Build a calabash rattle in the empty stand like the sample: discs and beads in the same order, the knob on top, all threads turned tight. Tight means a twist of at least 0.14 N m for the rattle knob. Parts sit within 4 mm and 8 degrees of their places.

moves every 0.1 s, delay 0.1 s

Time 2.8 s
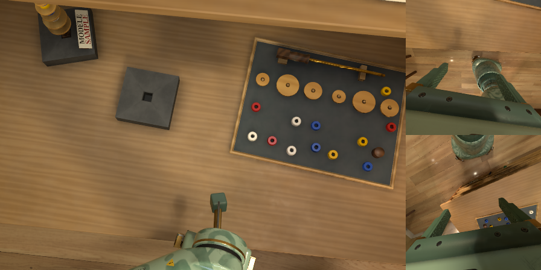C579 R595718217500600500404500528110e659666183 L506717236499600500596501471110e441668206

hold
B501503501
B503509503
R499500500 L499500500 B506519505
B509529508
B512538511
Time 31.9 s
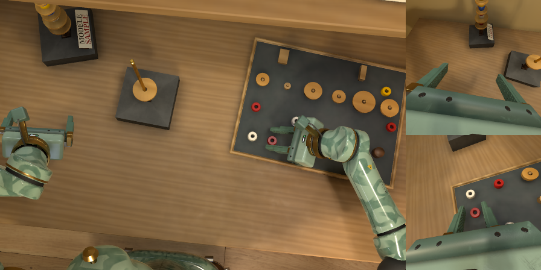C579 R543778302432571520529500596037e601734221 L414735305483573566597525497110e351694258

R501509500
R500508500
R499506500
R500503499500500500481
hold
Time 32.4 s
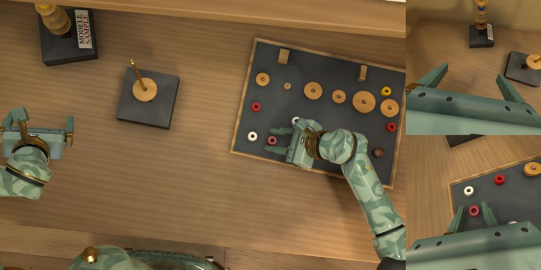C579 R543782302433571521530500596037e601735221 L414735305483573566597525497110e351694258

hold
hold
R500498500
R499487500
R497473500
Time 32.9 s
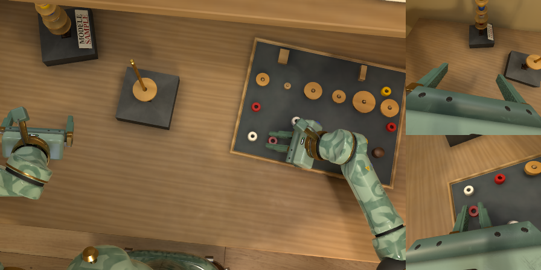C579 R544783302433571521530500596022e601735221 L414735305483573566597525497110e351694258

R487458504e499487508
R474449509
R462449513
R454453515
R451455517
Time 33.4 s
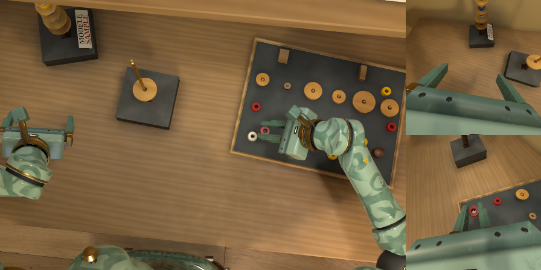C579 R534762305433571521530500595022e600730227 L414735305483573566597525497110e351694258

R451455517
R451455517
R451455516e471477539
R451456517e468474536
R452456517
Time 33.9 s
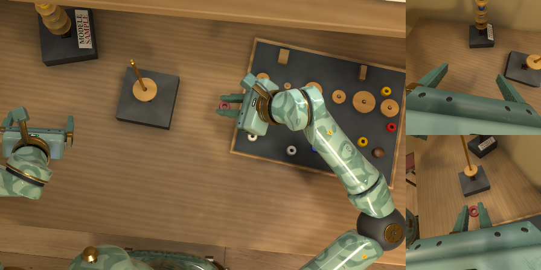C579 R508738315433571521529500596022e587721249 L414735305483573566597525497110e351694258

R452456517
R452456516
R455458515
R460463513
R471473510
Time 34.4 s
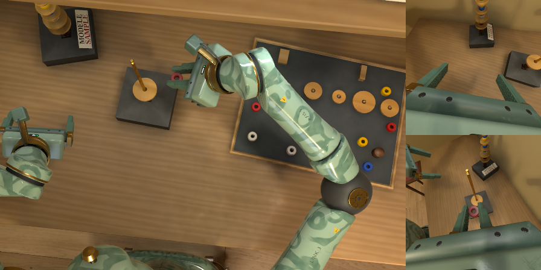C579 R483715324433571520529500596022e566706265 L414735305483573566597525497110e351694258

R483484507
R493492503
hold
hold
hold
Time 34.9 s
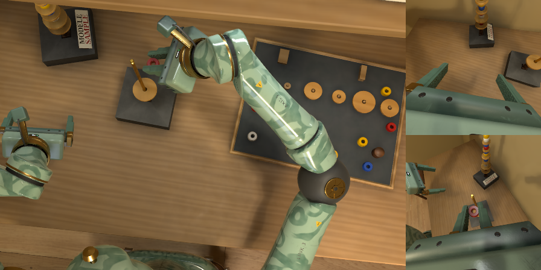C579 R474707327433571521530500595022e556700268 L414735305483573566597525497110e351694258

hold
hold
R501500499
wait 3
R491500502
R482500505
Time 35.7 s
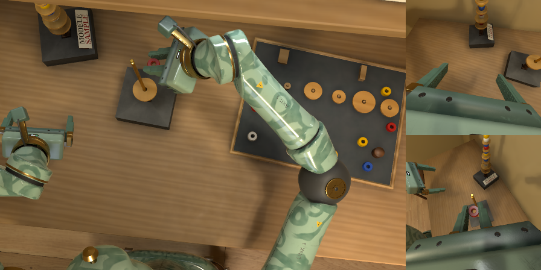C579 R474707327433571521530500596022e556701268 L414735305483573566597525497110e351694258

R476500506
R477499506
R483499505
R489500503
R495503501
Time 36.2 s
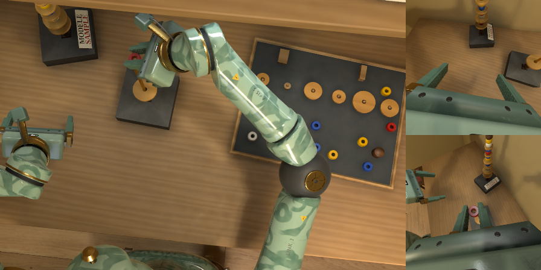C579 R464708330433571521529500596022e546699271 L414735305483573566597525497110e351694258

R499505500
R500508499
R500511499
R500517499
R501524499
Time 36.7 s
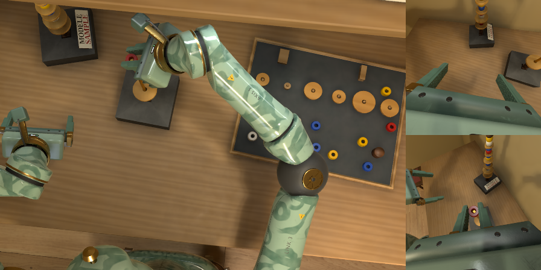C579 R462711330433571521530500596022e547702272 L414735305483573566597525497110e351694258

R501533500
R500541500
R500548499
R500552499
R500553499
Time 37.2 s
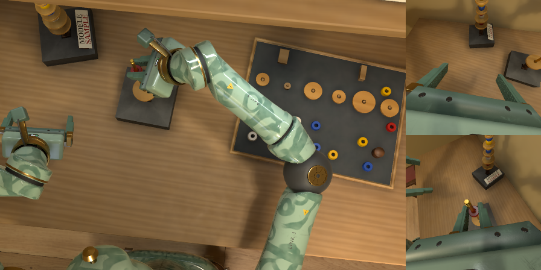C579 R462730330433571521530500596022e552713273 L414735305483573566597525497110e351694258

R500551499
R500543499
R501532499
R501521499
R500514499
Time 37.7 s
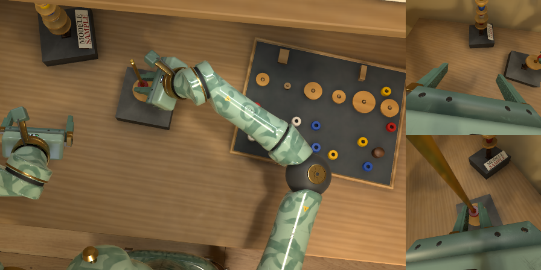C579 R462755330433571521530500596022e555727273 L414735306483573566597525497110e351694258

R500508500
R500504500
hold
hold
hold
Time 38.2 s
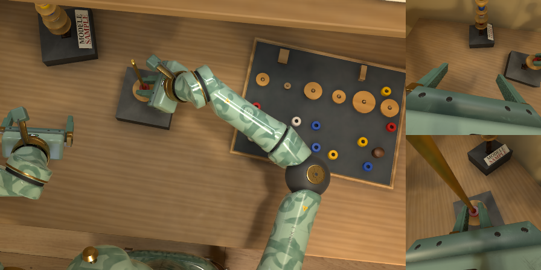C579 R462759330433571521530500595022e555729273 L414735305483573566597525497110e351694258

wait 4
R500499499500500500515
hold
hold
hold
R506497498
R517494494
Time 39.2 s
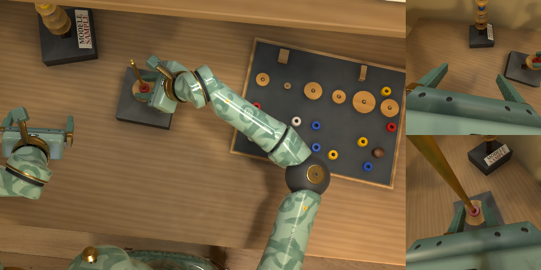C579 R462759330433571521530500596037e555729273 L414735305483573566597525497110e351694258

R533492490
R549492487
R560497487
R564504488
R565509490499499500500
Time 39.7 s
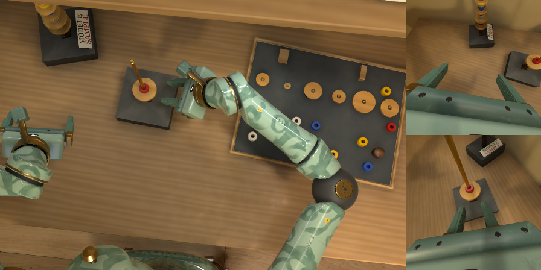C579 R482756326433571522530499595037e571729264 L414735305483573566597525497110e351694258

R565511491
R566511491
R566511490
R565511490
R565510491
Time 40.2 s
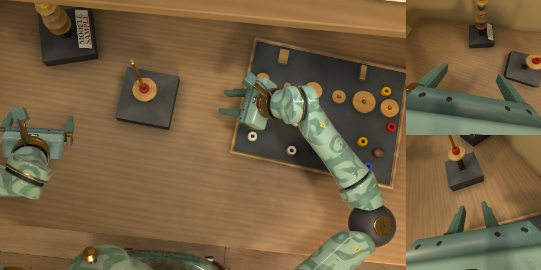C579 R517762321432571521529500596037e589732246 L414735305483573566597525497110e351694258

R565511491
R565511491
R560515492
R551523493e506500488
R535526495
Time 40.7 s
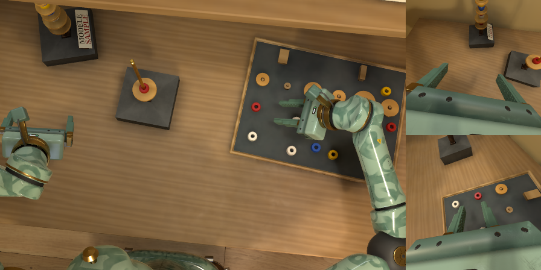C579 R550768316432571521529500596037e597733233 L414735305483573566597525497110e351694258

R517522497
R505514499
R501506500
R500501500
hold
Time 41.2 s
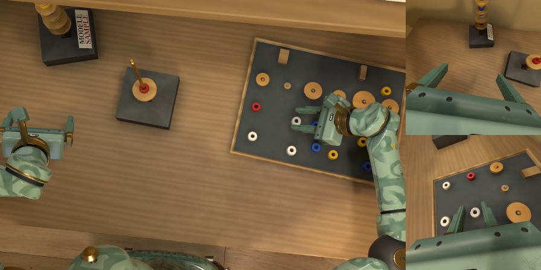C579 R560778315432571520529500596037e598734231 L414735305483573566597525497110e351694258

hold
R499504499
R499509499
R499511499
R500509500
R500506500
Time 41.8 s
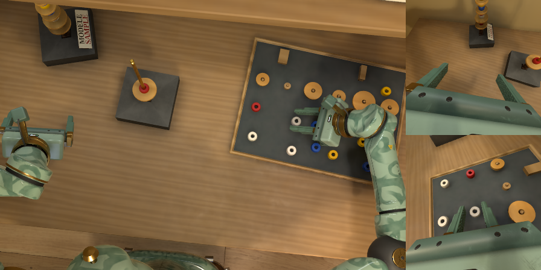C579 R560781315432571520529500596037e598735231 L414735305483573566597525497110e351694258

R500503500500500500482
hold
hold
hold
R500498499500500500496
R500487499
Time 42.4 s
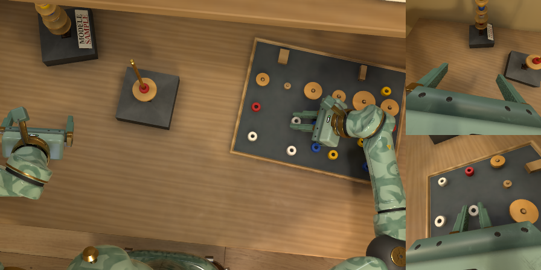C579 R560783315432571520529500596022e597736231 L414735305483573566597525497110e351694258

R497474500
R486460501
R473453503
R460453505
R451458506
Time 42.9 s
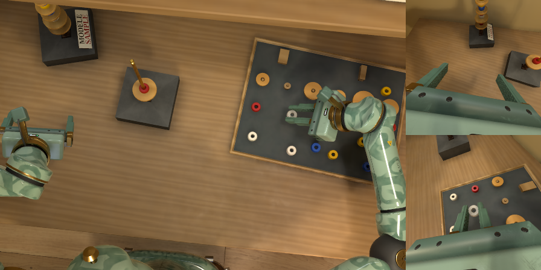C579 R552765316433571520529500596021e598731232 L414735305483573566597525497110e351694258

R448461506
R447461506
R447460507e484484526
R447461507e481482527
R447461506e478481528
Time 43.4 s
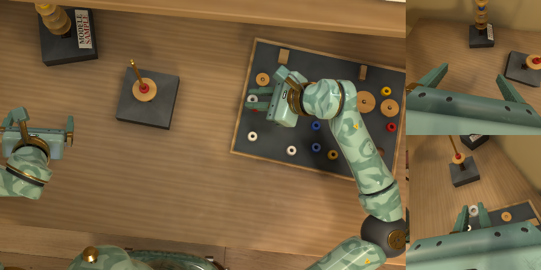C579 R524745320433571520529501596021e592725243 L414735305483573566597525497110e351694258

R447460506
R448460507
R448460507
R447461506
R448462506501500500500
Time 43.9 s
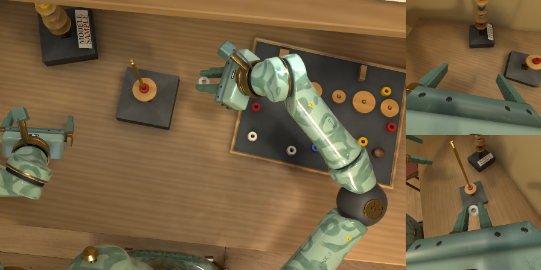C579 R496724324433571520529501596021e577714259 L414735305483573566597525497110e351694258

R452464506
R458468505
R470477503
R482486502
R492493501
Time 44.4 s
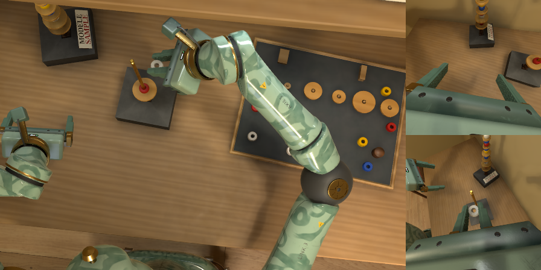C579 R475708326433572520529500596021e557702268 L414735305483573566597525497110e351694258

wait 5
R500500499
hold
hold
hold
R492500502
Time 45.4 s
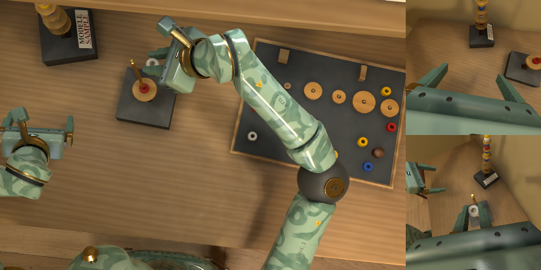C579 R474708327433571520529500596021e556701268 L414735305483573566597525497110e351694258

R483500505
R478500507
R478499506
R483500504
R489500502
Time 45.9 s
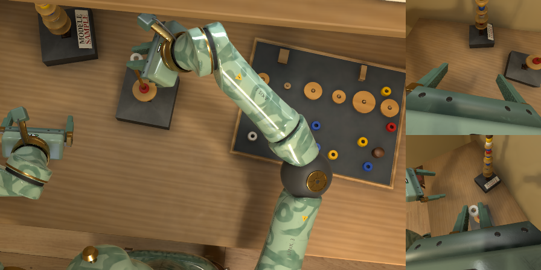C579 R465708330433571520529500596021e548700271 L414735305483573566597525497110e351694258

R496502501
R499504500
R500507499
R500511499
R500517499
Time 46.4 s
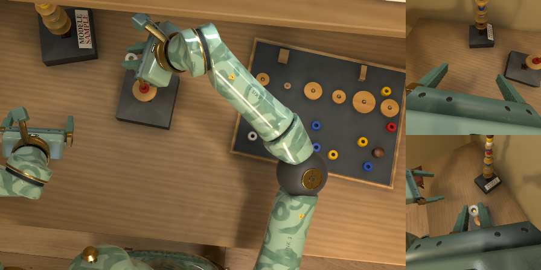C579 R463711330433571520529500596021e546701272 L414735305483573566597525497110e351694258

R500523500
R501531500
R501538499
R500544499
R500548499
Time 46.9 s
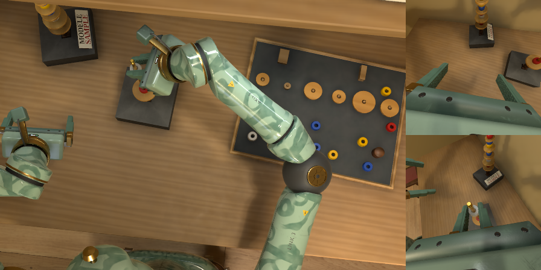C579 R463727330433571520529500596021e550709273 L414735305483573566597525497110e351694258

R500550499
R500548499
R500540499
R500530499
R501520500
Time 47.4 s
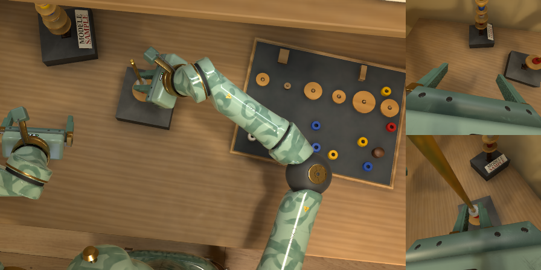C579 R463751330433571520529500596021e555724273 L414735306483573566597525497110e351694258

R501513500
R500507500
R500504499
hold
R500500499
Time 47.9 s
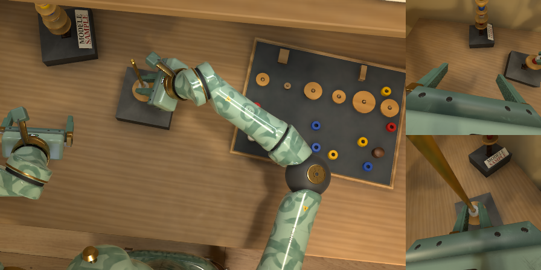C579 R463756330433571520529500596021e555728273 L414735305483573566597525497110e351694258

hold
hold
R500499499500500500512
hold
hold
hold
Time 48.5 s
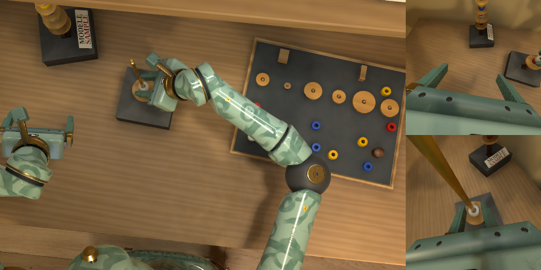C579 R463756330433571520529500596033e555728273 L414735305483573566597525497110e351694258

hold
R508497497
R520494494500500500538
R538492491
R553492490500501500500
R563497493500503500500
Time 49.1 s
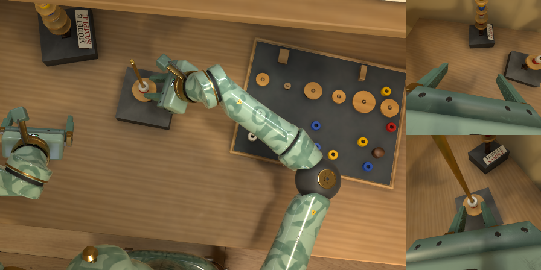C579 R471754328433571521529500596033e562727270 L414735306483573566597525497110e351694258

R566503497500505500500
R567508500500506500500
R567508501500508500500
R566508501500509500500
R566508501500509500500
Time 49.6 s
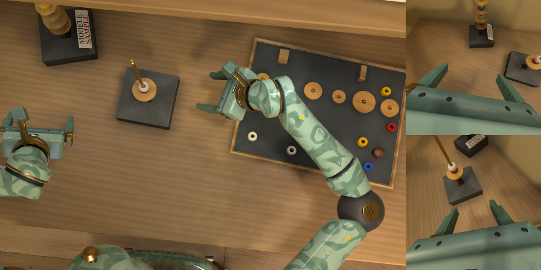C579 R505756327435571528539500592071e583730254 L414735306483573566597525497110e351694258

R566508501499510500500
R567508501500510500500
R566508500500510499500e517498472
R566508501500511499500e514497475
R566508501500511500500e511498479
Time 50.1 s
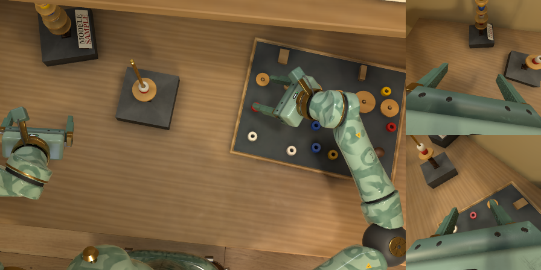C579 R541761327441571539554500584071e595731237 L414735305483573566597525497110e351694258

R566508501500510500500
R567508501500509500500
R567508501500508500500
R566508501500507500500
R565508501500506499500
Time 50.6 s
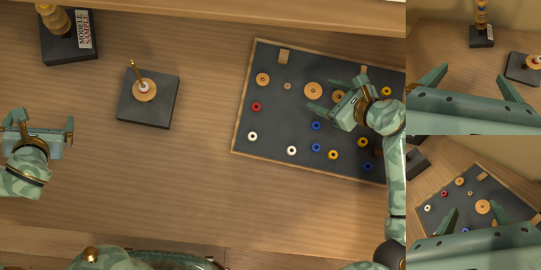C579 R576765328448570548568500573071e599731229 L414735305483573566597525497110e351694258

R558514500500505499500
R549522500
R532524501
R514521501
R503513501
